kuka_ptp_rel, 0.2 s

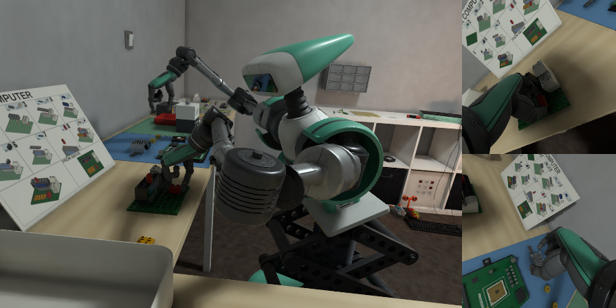R joints 125 74 -65 104 97 -86 8, 561 -306 188, -1 0 -100, 91 42 -1, 25, tips 15 19 124, 15 74 125, 6 44 74, -10 40 66, -21 39 60. L joints 121 40 -85 131 61 -89 80, 493 29 30, 2 2 -100, -98 18 -2, 13, tips 15 -29 124, 15 -68 125, 7 -44 63, -10 -43 56, -22 -42 51. Torso joints 51. Base. Camera 464 778 379, -15 -94 -31, -99 14 6

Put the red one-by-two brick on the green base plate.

R: GRIP(24.0)
L: PTP_REL {A1 -0.53, A2 1.54, A3 0.79, A4 0.13, A5 0.80, A6 2.23, A7 -2.21}
L: GRIP(0.6)
L: SET_thumb({thumb_x -1.8, thumb_y 0.2, thumb_z 0.2})
